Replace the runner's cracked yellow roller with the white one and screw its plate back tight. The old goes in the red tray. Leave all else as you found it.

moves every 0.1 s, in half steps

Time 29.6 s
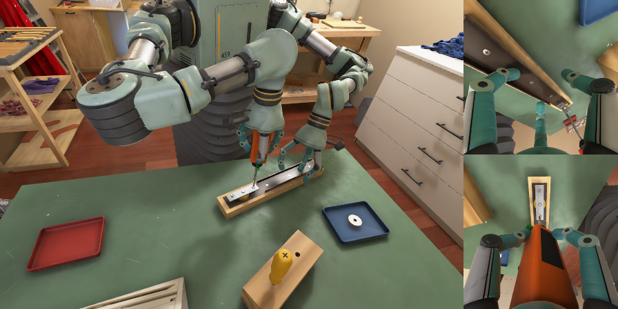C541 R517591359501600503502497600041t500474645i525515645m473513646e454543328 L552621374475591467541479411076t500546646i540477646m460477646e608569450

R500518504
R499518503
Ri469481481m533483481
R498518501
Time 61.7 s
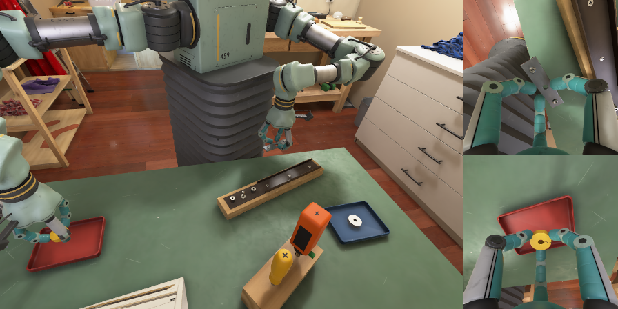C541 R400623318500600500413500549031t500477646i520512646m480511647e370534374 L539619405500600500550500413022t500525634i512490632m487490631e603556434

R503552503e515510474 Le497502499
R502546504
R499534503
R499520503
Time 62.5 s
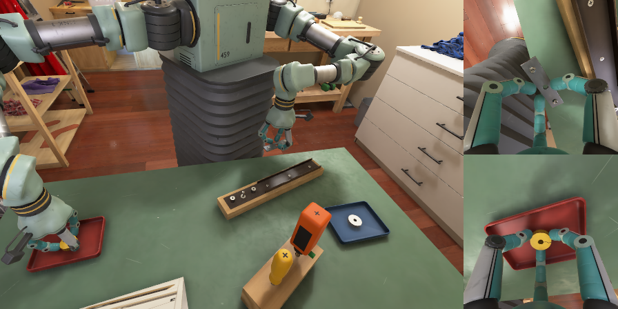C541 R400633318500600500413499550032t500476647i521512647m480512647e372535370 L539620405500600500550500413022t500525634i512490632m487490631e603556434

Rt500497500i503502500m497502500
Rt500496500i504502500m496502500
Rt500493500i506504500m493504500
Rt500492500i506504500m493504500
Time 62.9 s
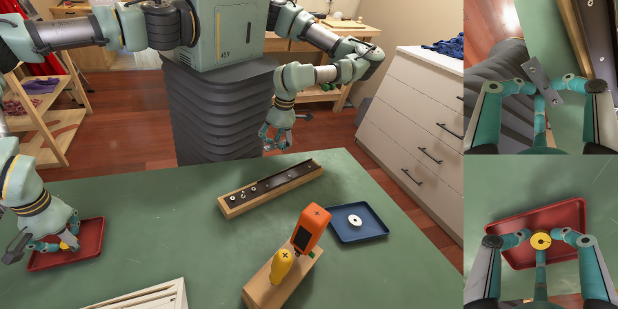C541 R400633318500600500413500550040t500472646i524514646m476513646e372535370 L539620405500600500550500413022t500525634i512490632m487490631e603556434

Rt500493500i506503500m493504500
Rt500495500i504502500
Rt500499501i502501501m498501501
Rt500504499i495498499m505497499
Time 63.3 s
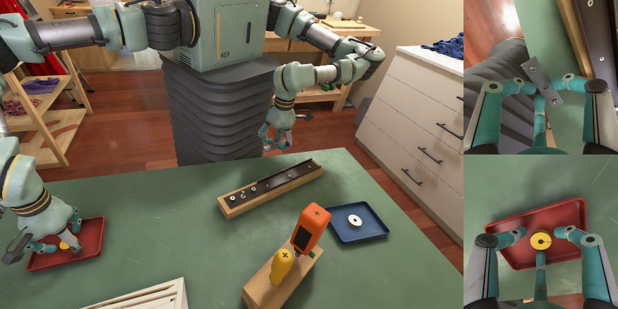C541 R400633318500600500413500550052t500465646i529517646m471517646e372535370 L539620405500600500550500413022t500525634i512490632m487490631e603556434

Rt500509498i489494497m511494497
Rt500512497i485491495m515491495
Rm512493496
Rt500495502i507504503m493504503
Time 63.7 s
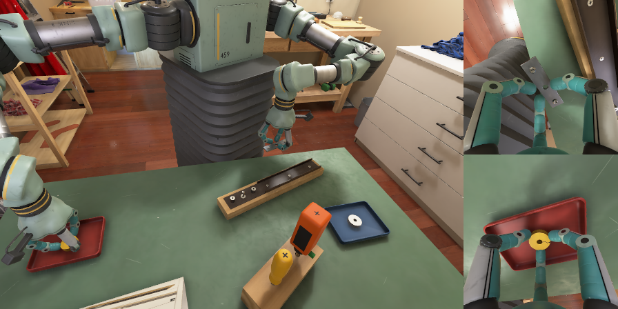C541 R400633318500600500413499550032t500474645i520511644m480511644e372535370 L539620405500600500550500413022t500525634i512490632m487490631e603556434

R502492504t500494502i510506503m490506503
R502472504t500493502i510506503m489506503
R501450502t500496501i504503501m495503501
R499434492t500499500i500500501m500501500
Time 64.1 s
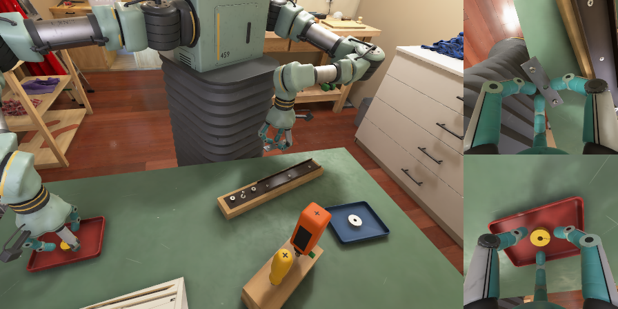C541 R400629318500600500413500550051t500467647i529517647m471517647e371535372 L539620405500600500550500413022t500525634i512490632m487490631e603556434

R500436483t500501500i499499500m502499500
R500456478
R501478482t500501500
R502490504
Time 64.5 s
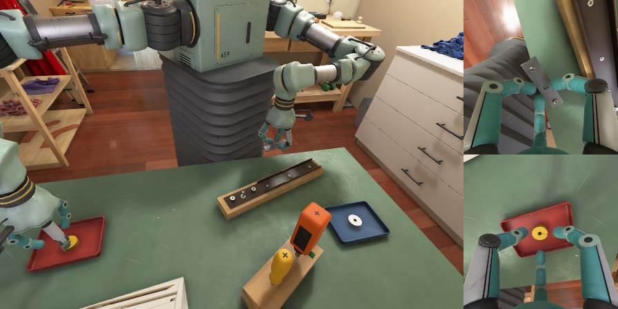C541 R400621315500600500413500550048t500468647i528516647m472516647e371533372 L539620405500600500550500413022t500525634i512490632m487490631e603556434

R502492527
R500492532
hold
hold
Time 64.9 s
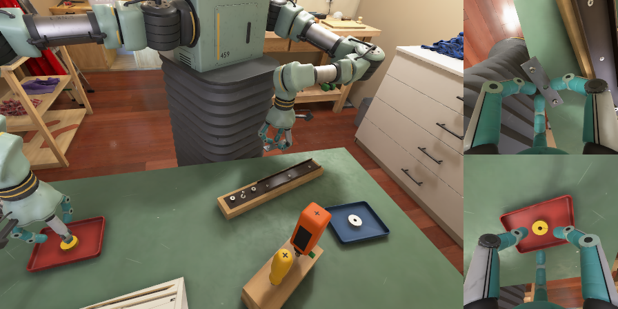C541 R400621318500600500413500550048t500468647i528516647m473516647e369533375 L539619405500600500549500413022t500525634i512490632m487490631e603556434

hold
hold
hold
hold
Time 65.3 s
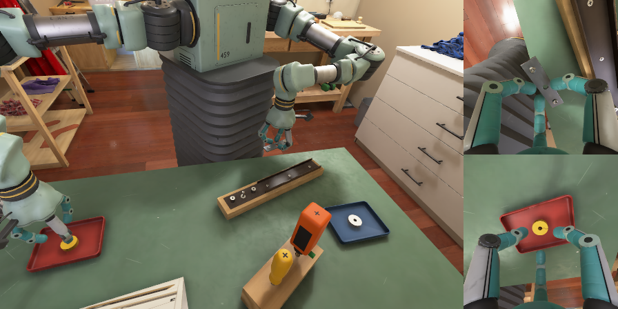C541 R400621318500600500413499550048t500468647i528516647m473516647e370533375 L539620404500600500550500413022t500525634i512490632m487490631e603556434

B503505505
B509517516
B516532530
B521543539
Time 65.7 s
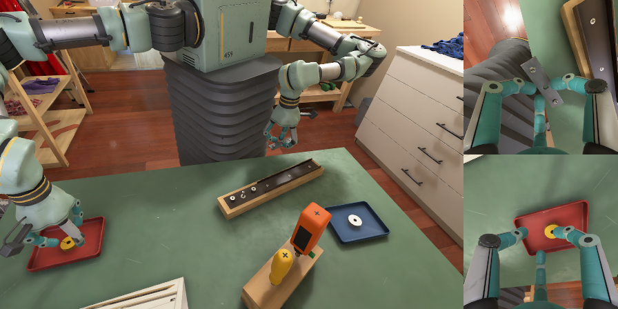C541 R411622316500600500411500547048t500468647i528516647m473516647e380533371 L547619408501600500553500415022t500525634i512490632m487490631e611556441

L513500505499498503500 B522547542
B520542537
B515530527
B507514513
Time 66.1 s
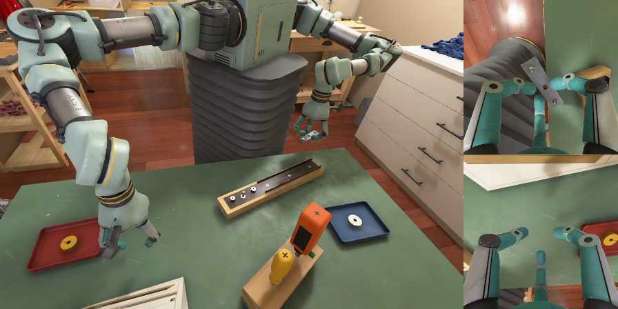C541 R449619315498600500407499537048t500468647i528516647m473516647e408533366 L573620421499600499562500422022t500525634i512490632m487490631e630556458

hold
hold
R497500499
hold
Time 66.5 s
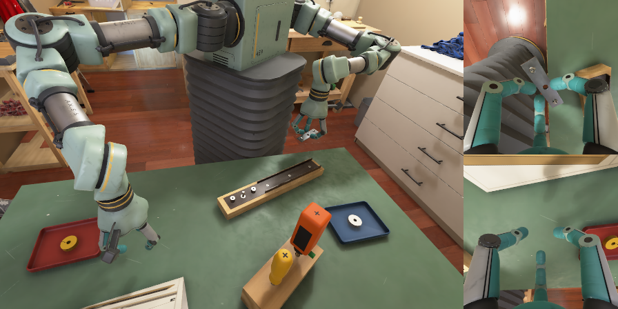C541 R446621314500600500407500537048t500468647i528516647m473516647e409533366 L570619420500600500562500422022t500525634i512490632m487490631e630556459

hold
hold
hold
hold
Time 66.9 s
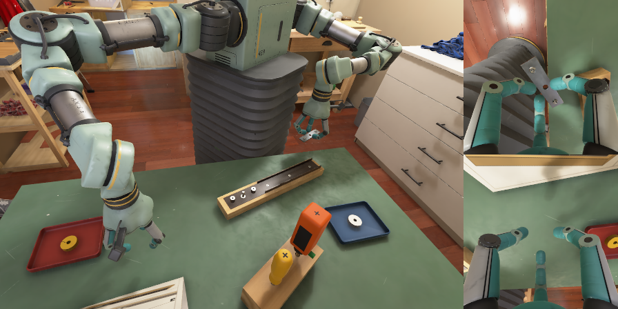C541 R449620315499600500407499536048t500468647i528516647m473516647e409533366 L573620421499600500563500422022t500525634i512490632m487490631e631556459

hold
hold
hold
R524488516500498500500
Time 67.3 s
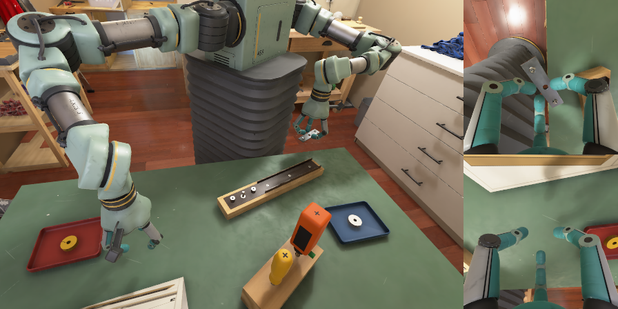C541 R448621314500600500407500537048t500468647i528516647m473516647e409533366 L572619421500600500562500422022t500525634i512490632m487490631e631556459

R551480531500496500500
R588470551500492500500
R610462563500490500500
R629456573500490500500
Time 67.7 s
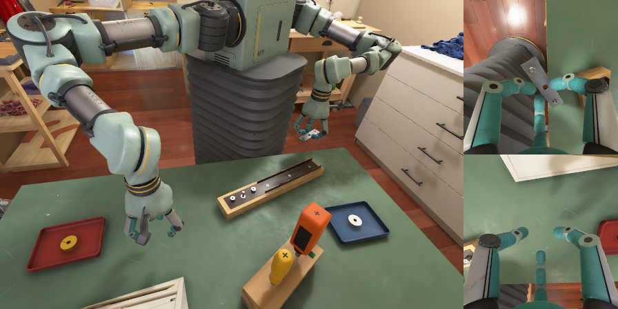C541 R461617321499600500406499533048t500468647i528516647m473516647e410532364 L572619421500600500563500422022t500525634i512490632m487490631e631556459

R637454576500490500500
R639454577500488500500
R639454575502488499500
R640454573502488499500
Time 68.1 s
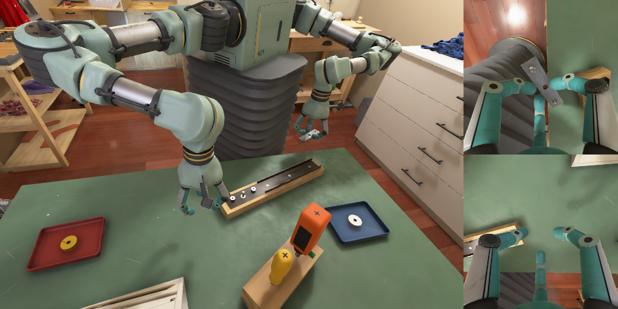C541 R485609335499600500403499526048t500468647i528516647m473516647e420534354 L572620421500600500563500422022t500525634i512490632m487490631e631556459

R642456567502490499500
R646458561500490500500e635512412
R651460557500490500500e654500418
R652460550500490500500e668496429
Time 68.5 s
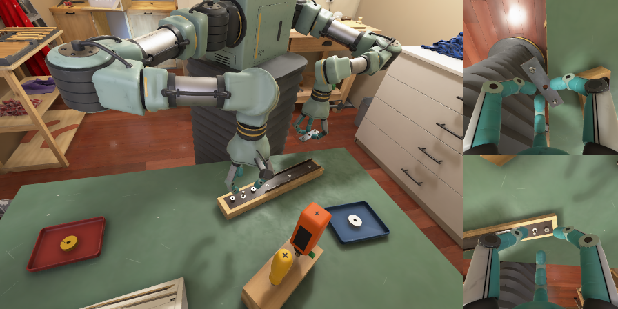C541 R512602345499600500402499520048t500468647i528516647m473516647e442536339 L572620421500600500563500422022t500525634i512490632m487490631e631556459

R653462546500490500500e674496444
R654464539502490499500
R657468531499490498500
R659476519499490498500
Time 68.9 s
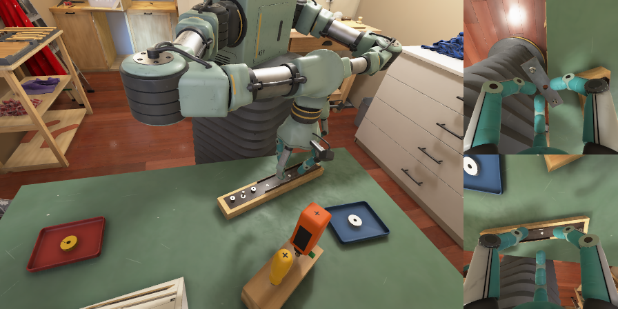C541 R539596352499600500401499514048t500468647i528516647m473516647e473535331 L572619421500600500563500422022t500525634i512490632m487490631e631556459

R660488510499490498500
R657506494499490498500
R651528479499490498500
R633558456499490498500
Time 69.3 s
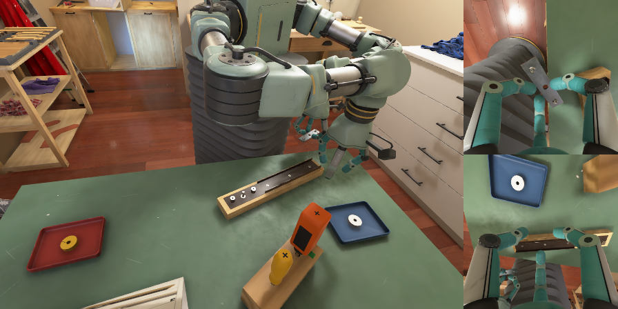C541 R568596352499600500400499508048t500468647i528516647m473516647e501535332 L572620421500600500563500422022t500525634i512490632m487490631e631556459

R613582439499488498500
R588602430499490498500
R569606435499492498500
R542588455497494499500
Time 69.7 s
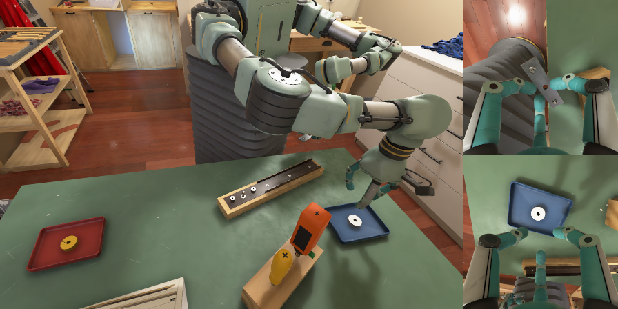C541 R586612341499600501400499502048t500468647i528516647m473516647e517543338 L572620421500600500563500422022t500525634i512490632m487490631e631556459

R519562477
R503536490497498497500
R498522496
R497510499
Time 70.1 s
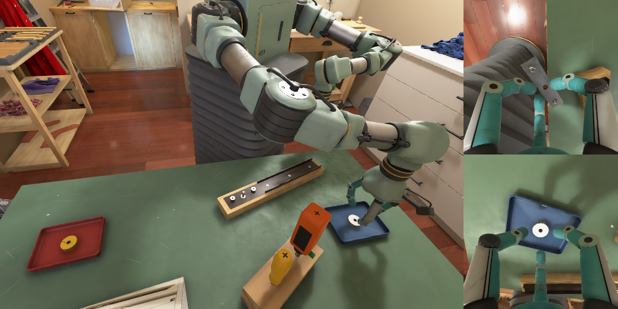C541 R589622337499600500400499500048t500468647i528516647m473516647e520549340 L572619421500600500563500422022t500525634i512490632m487490631e631556459

R500504500
R498502501
hold
hold
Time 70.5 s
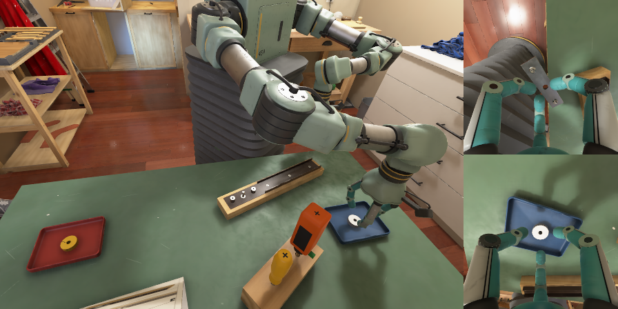C541 R589623337500600500400500500048t500468647i528516647m473516647e520549340 L572619421500600500563500422022t500525634i512490632m487490631e631556459

hold
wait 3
R497510508
R496524512
R496540512
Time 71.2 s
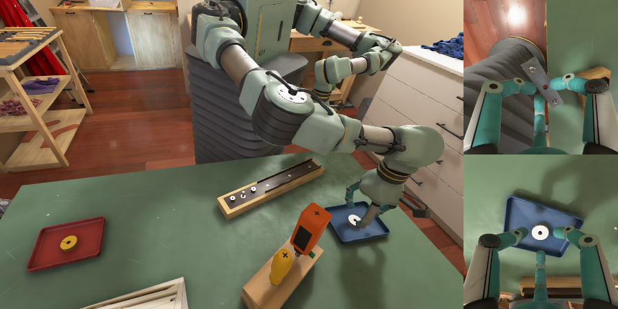C541 R589625338500600500400500500048t500468647i528516647m473516647e520551340 L572619421500600500563500422022t500525634i512490632m487490631e631556459

R497542508
R497538503
R499528503
R501514502
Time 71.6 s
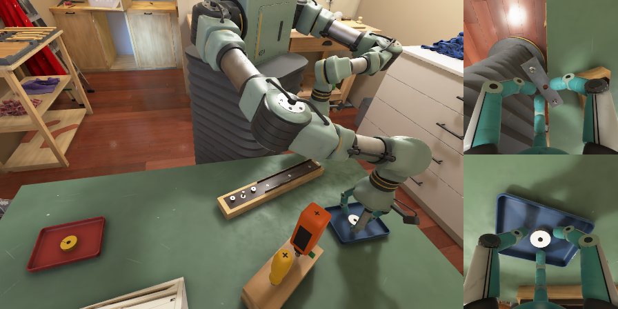C541 R589632338500600500400500500048t500468647i528516647m473516647e520555342 L572620421500600500563500422022t500525634i512490632m487490631e631556459

R499506503
hold
Rt500505500i496498500m504498500
Ri495497500m505497500
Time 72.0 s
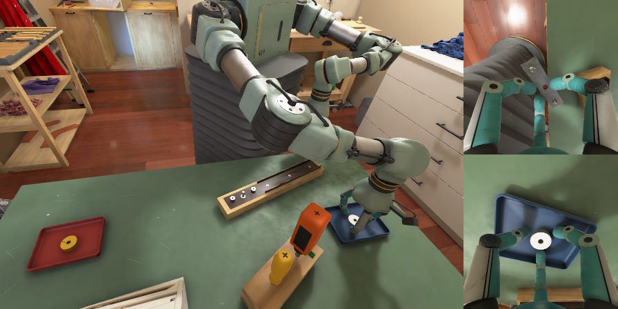C541 R589633339500600500400500500045t500470647i527515647m474515647e521556342 L572619421500600500562500422022t500525634i512490632m487490631e631556459

Rt500505500
Rt500505500i495497500m505497500
Rt500505500i495497500m505497500
Rt500505500i495497500
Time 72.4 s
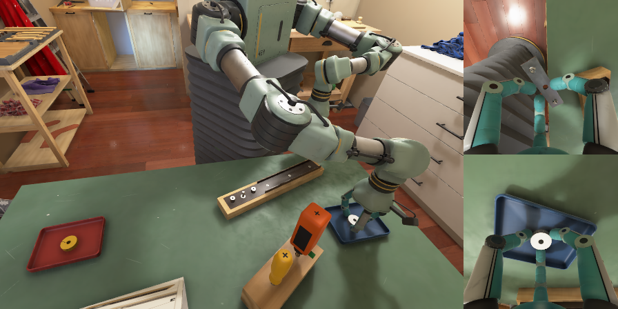C541 R589633338500600500400500500034t500476647i522513647m479512647e521556342 L572619421500600500563500422022t500525634i512490632m487490631e631556459

Rt500501499i498499499m501499499
Rt500505498i493496497m506496497
Rt500509496i488494494m511493494
Rt500512495i486492493m514492493
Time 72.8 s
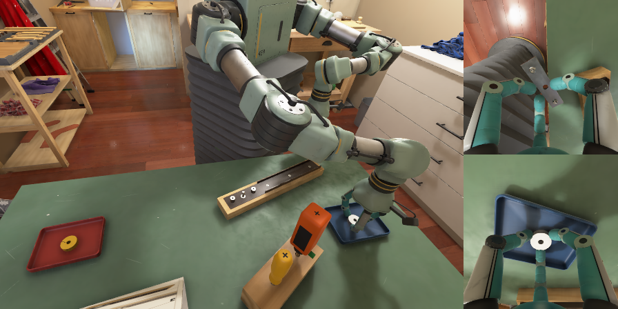C541 R589633338500600500400500500031t500477646i521512646m480511646e521556342 L572620421500600500563500422022t500525634i512490632m487490631e631556459

hold
hold
R498480501t500510496
R497460503
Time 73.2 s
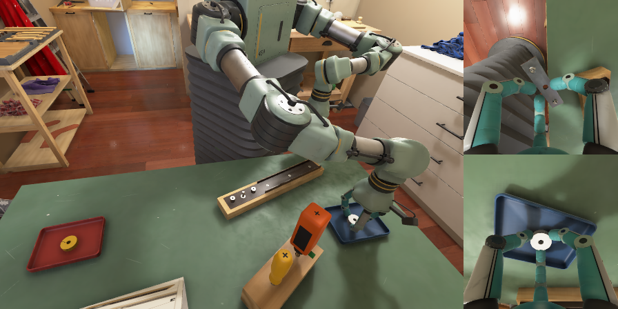C541 R589632338500600500400500500031t500477646i521512646m480512646e520555342 L572620421500600500563500422022t500525634i512490632m487490631e631556459

R489438511500498500500
R473432524
R445436544500496500500
R419444561500494500500
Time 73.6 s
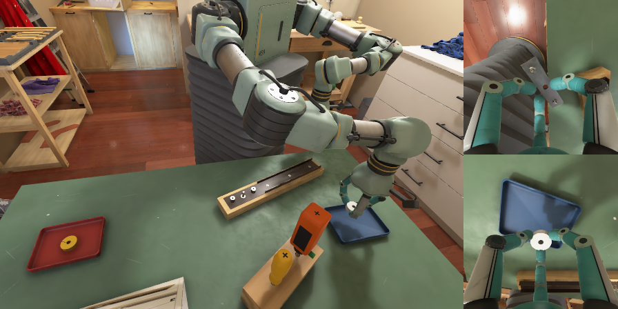C541 R583621343500600500400500498031t500477646i521511646m480512646e515549338 L572619421500600500562500422022t500525634i512490632m487490631e631556459

R399450576501494502500
R397452581501494502500
R401454579501494502500
R409460574501492502500
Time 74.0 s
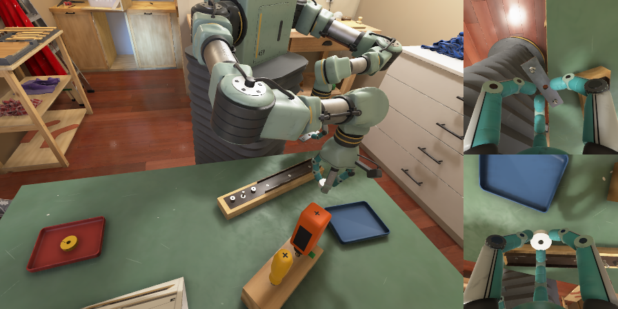C541 R565613357500600499400500494031t500477646i521511646m480512646e501544333 L572619421500600500562500422022t500525634i512490632m487490631e631556459

R428468557
R448476543503496501500
R473486524
hold
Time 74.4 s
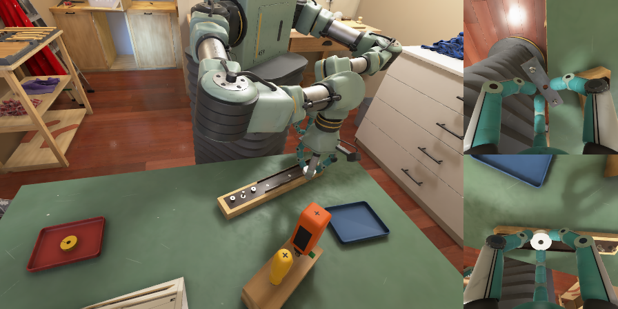C541 R556609364500600500400500492031t500477646i521511646m480512646e494542332 L572619421500600500563500422022t500525634i512490632m487490631e631556459

hold
hold
hold
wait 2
B500499499
